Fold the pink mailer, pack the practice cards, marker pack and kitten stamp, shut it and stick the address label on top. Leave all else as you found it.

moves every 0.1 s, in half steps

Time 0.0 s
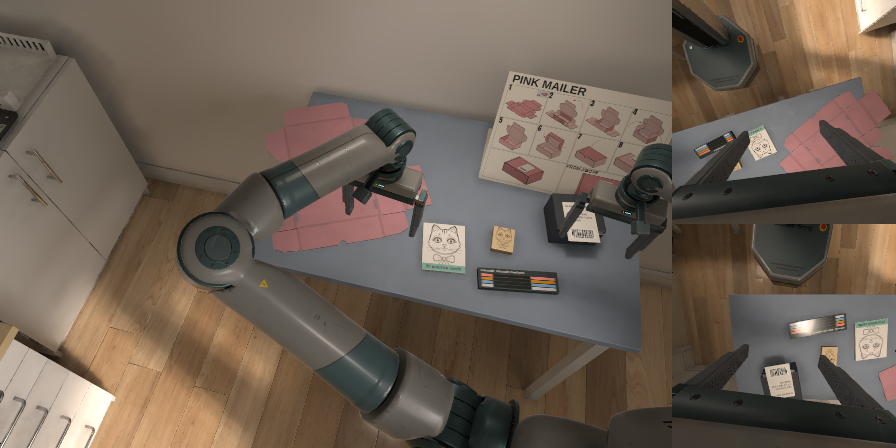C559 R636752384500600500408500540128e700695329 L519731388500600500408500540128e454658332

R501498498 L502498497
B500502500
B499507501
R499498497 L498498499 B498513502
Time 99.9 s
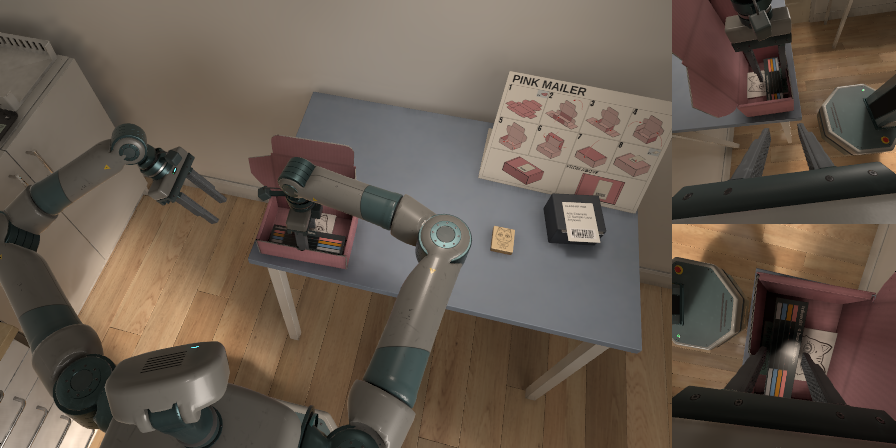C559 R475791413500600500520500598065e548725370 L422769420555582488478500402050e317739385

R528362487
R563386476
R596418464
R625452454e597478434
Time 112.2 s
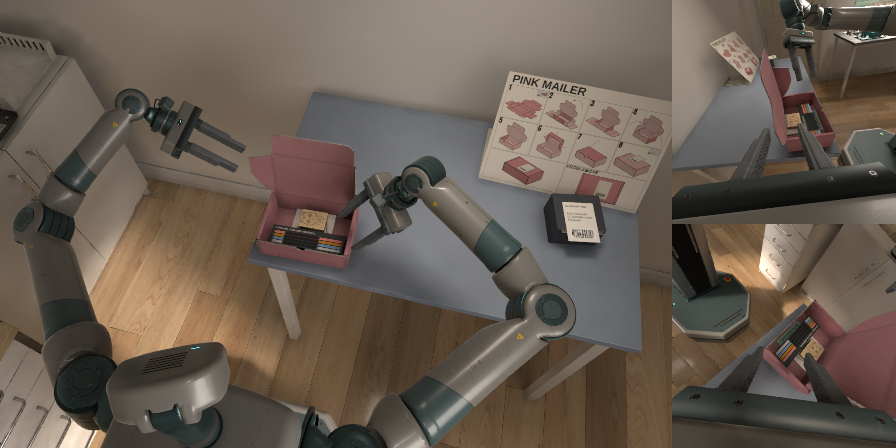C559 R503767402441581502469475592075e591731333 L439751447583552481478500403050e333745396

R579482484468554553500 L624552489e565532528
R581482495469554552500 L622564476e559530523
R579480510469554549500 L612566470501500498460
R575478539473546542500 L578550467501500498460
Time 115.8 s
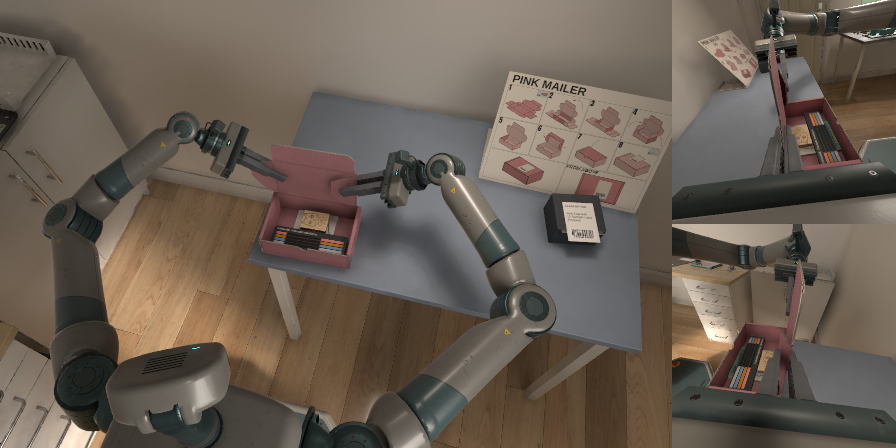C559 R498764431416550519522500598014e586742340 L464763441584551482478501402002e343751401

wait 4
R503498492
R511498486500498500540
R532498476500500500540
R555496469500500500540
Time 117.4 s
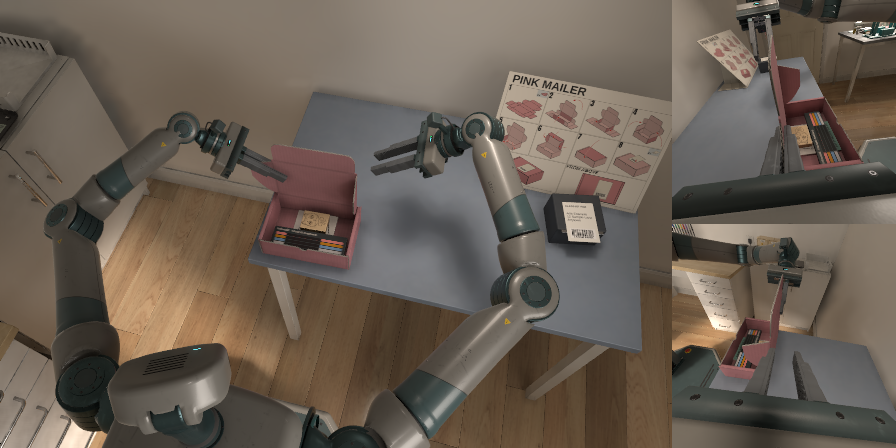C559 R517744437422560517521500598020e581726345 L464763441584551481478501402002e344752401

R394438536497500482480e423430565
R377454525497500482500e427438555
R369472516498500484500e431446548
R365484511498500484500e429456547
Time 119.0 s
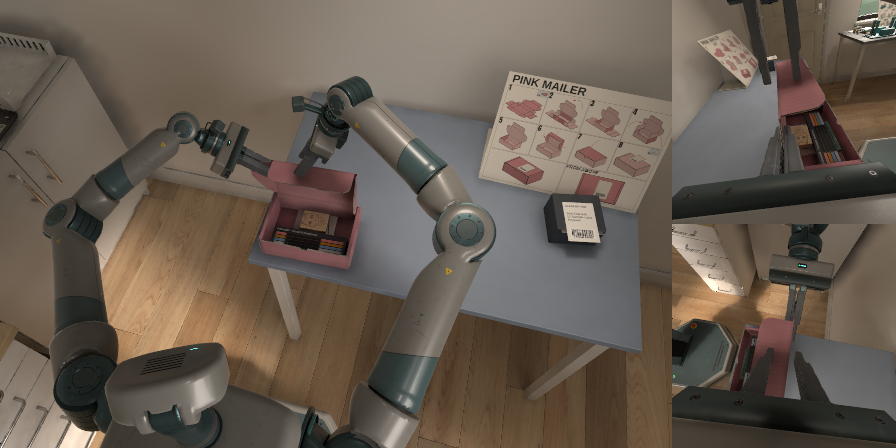C559 R474745435457590509521500598038e552702362 L464763440584550481478501402002e343751401

R498532489
hold
R500512496
hold
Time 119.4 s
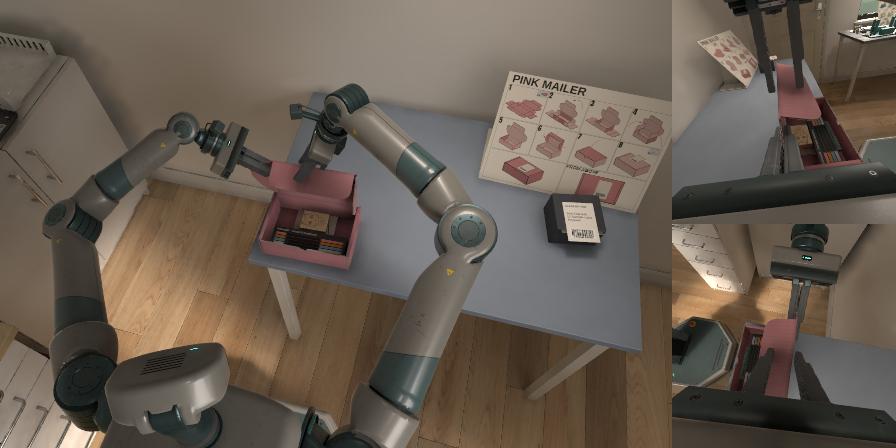C559 R474749434458591509521500598038e553703362 L463763440584550482478501403002e343751401

hold
L501498498500500500500
hold
hold
hold
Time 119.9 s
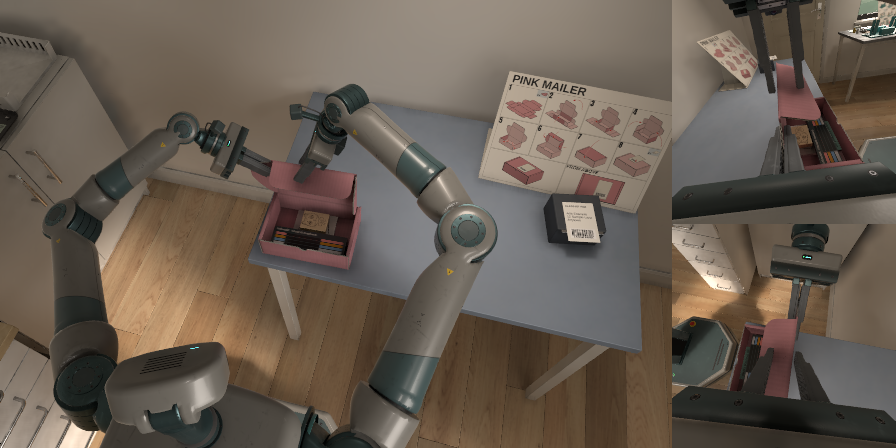C559 R474749434459591509521500598038e553703362 L463763440584550481478502403002e343751401

hold
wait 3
L501498498500500500527
hold
hold
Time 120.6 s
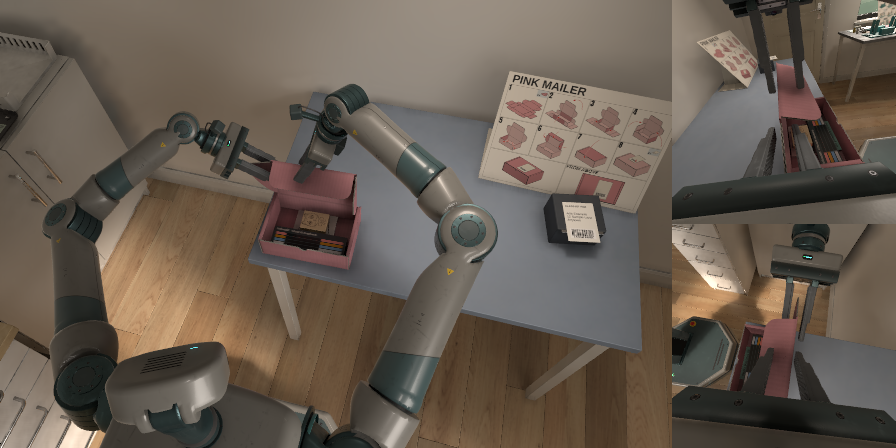C559 R474749434459591509521500598039e553703362 L464763440584550481478502403029e343751401

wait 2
L475500503497500501500
L434504510
L395506518497498501500
L376504523
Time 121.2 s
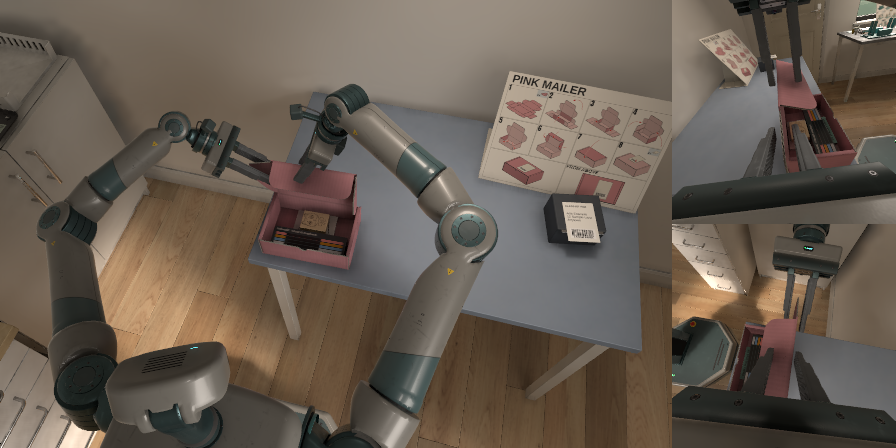C559 R474749434458591509521500598039e553703362 L456763442584550481478500402029e339752398

L371502524
L371498524500500500470
L396498528
L437498538
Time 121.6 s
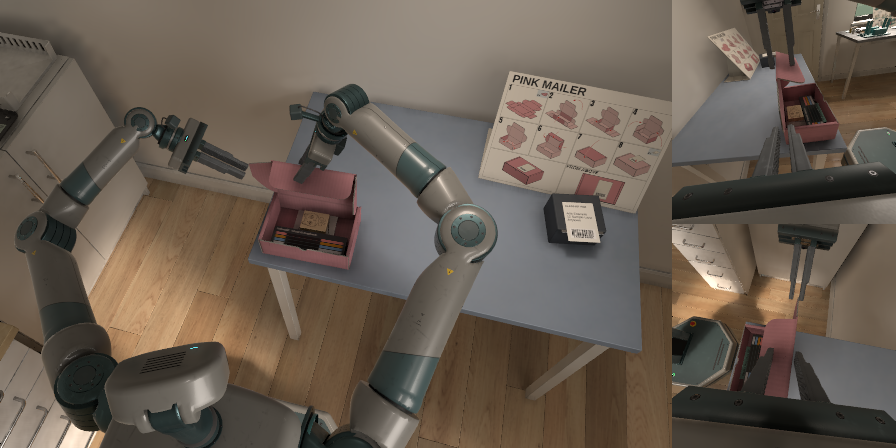C559 R474749434459591509521500598039e553703362 L435763446585550482479500402000e329752393

L482500543
L512498544
L535498527
L557498501
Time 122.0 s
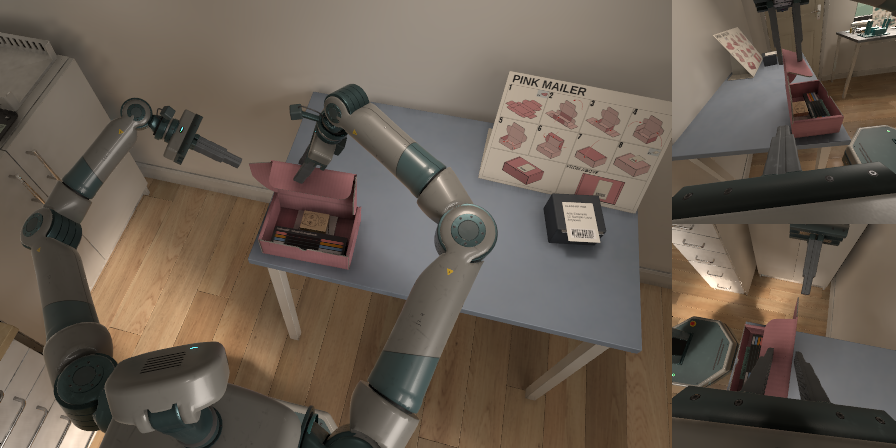C559 R474749434459591509521500598039e553703362 L434764453584550481478500402000e333751396

L566498476e520498510
L564498456502498501540
L546498446502498501540
L525498442500500500540
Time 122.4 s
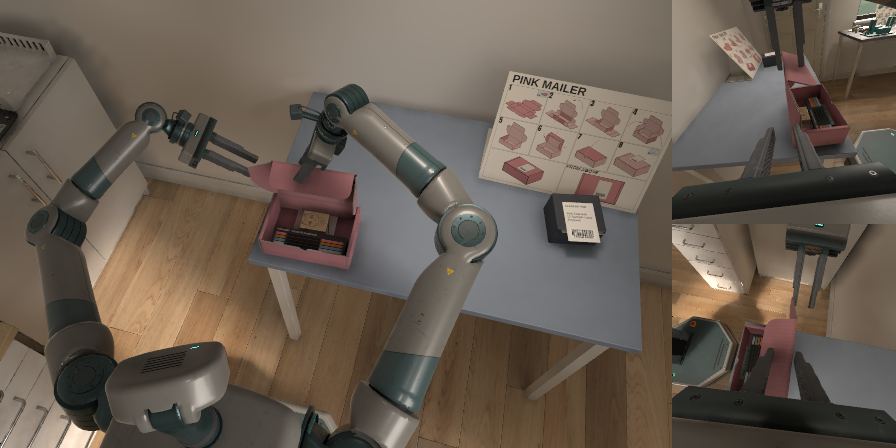C559 R474749434459591509521500598039e553703362 L443764448584551482479501402040e335751396

L519500448500500500535
L529498459
L546498470
L566498476
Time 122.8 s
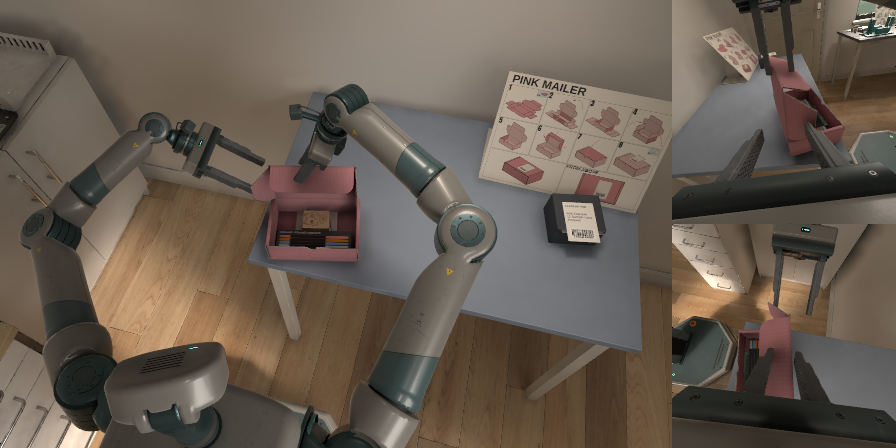C559 R474749434459591509521500598038e553703362 L447764441584551482479500402075e333752395

L579498477
L588498478500500500480
L577498480
L560498484500500500473
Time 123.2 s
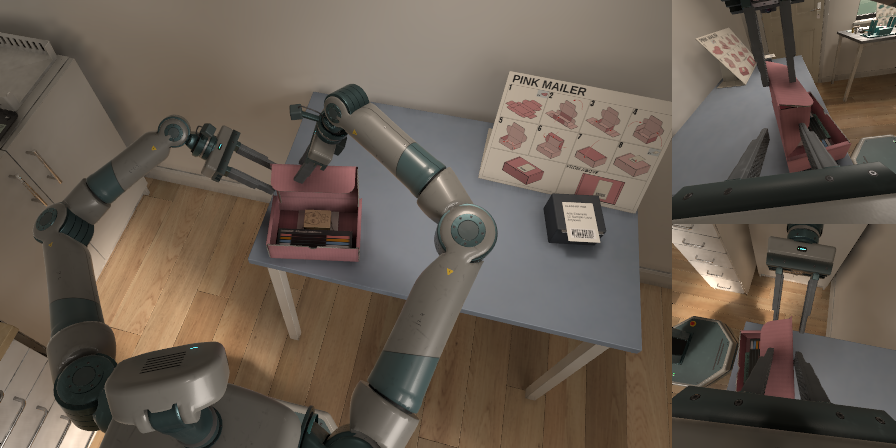C559 R474749434459591509521500598039e553703362 L460764438584551481478500402055e340752399

L541498491
L526498500
L517498504
hold
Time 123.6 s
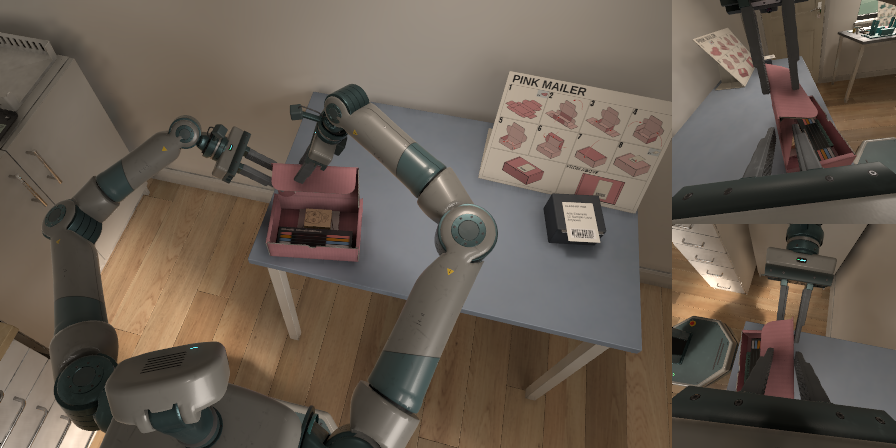C559 R474749434459591509521500598039e553703362 L465764437584551481478500402030e343752400

hold
L502498501501498498482
hold
hold
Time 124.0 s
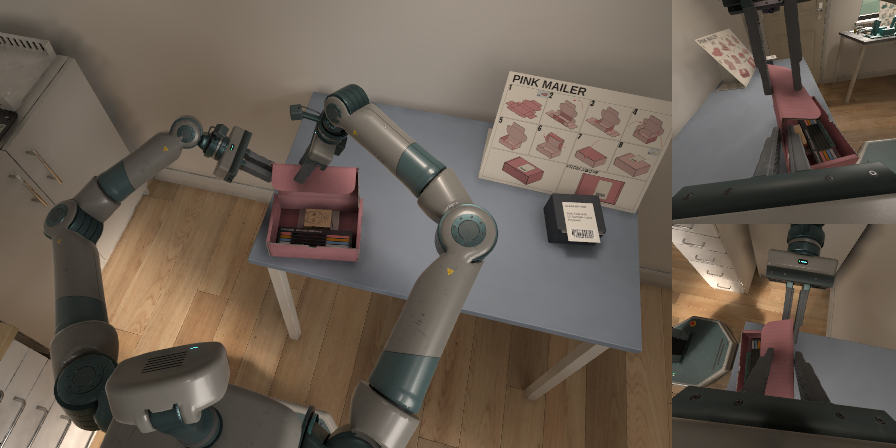C559 R474749434459591509521500598039e553703362 L465764438584551482479501402013e343752400

L499498497
hold
L494498494
L489498491500500500540
L472498489499500502540
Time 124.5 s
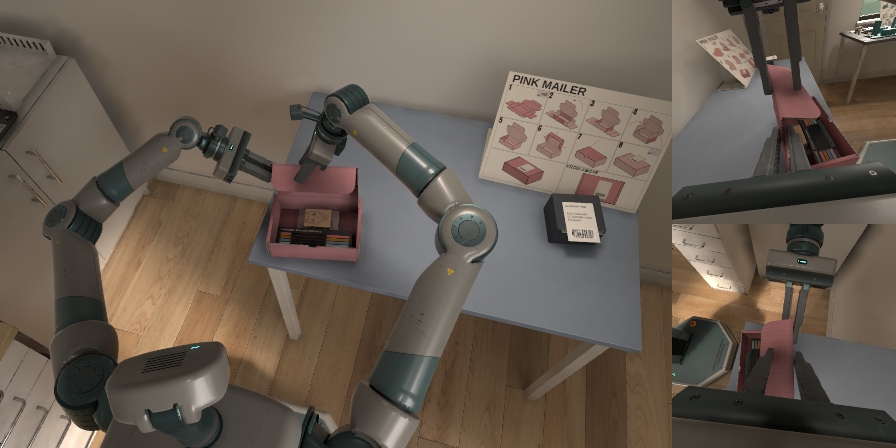C559 R474749434459591509521500598039e553703362 L465764438585550482479501402018e342752400

L449498491499500502540
L433498497500500500511
L423500505
L421498511
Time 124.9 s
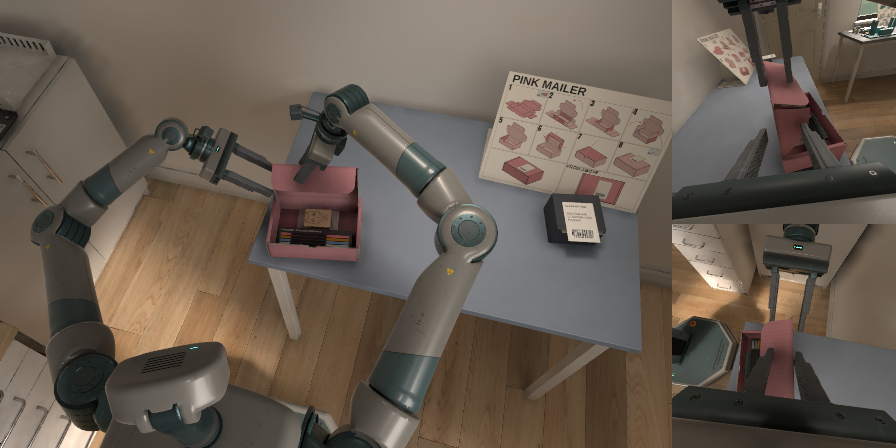C559 R474749434459591509521500598039e553703362 L455764437584551482479501402060e336753397

L422498514
L438498512
L461498506
hold
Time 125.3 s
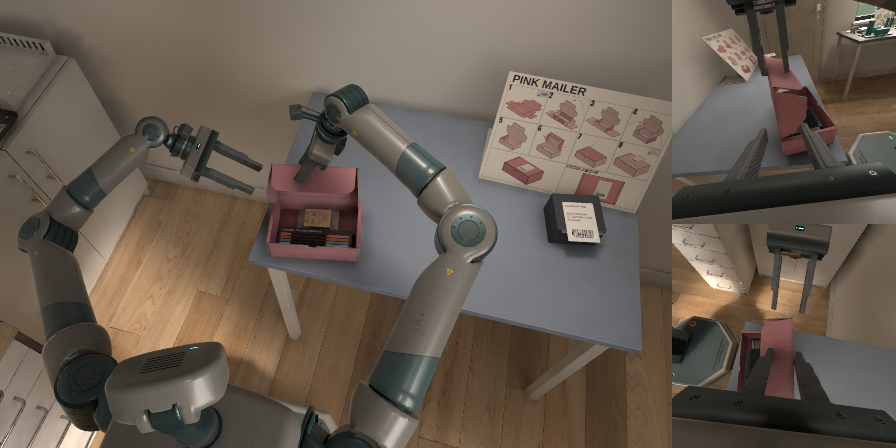C559 R474749434459591509521500598039e553703362 L445764440585550482479501402060e330753393

hold
hold
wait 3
L504498498
hold
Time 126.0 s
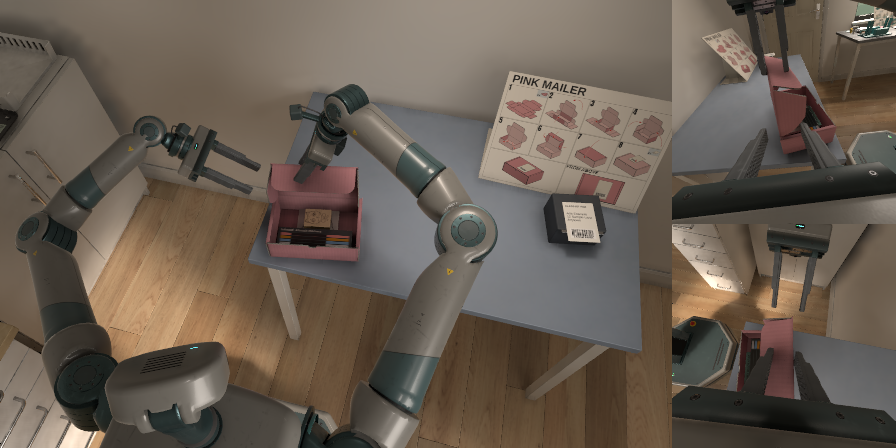C559 R474749434459591509521500598039e553703362 L444764440585550482479500402060e330753393

hold
hold
L502502504
L500520529500502500500e523504512
R500504496500498500503 L504544557500504500460
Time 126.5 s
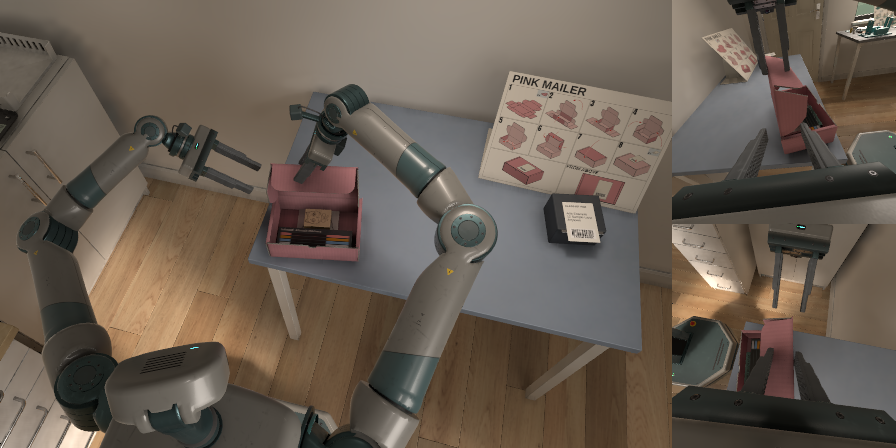C559 R474749434459591509521500598039e553703362 L444764441584550482479501402060e331753394

R500512474500486500500 L520568565500504500460
R497524448500474500506 L542584553500504500460
R496540429500474500500 L567588529500504500480
R498554422503482499500 L586584510
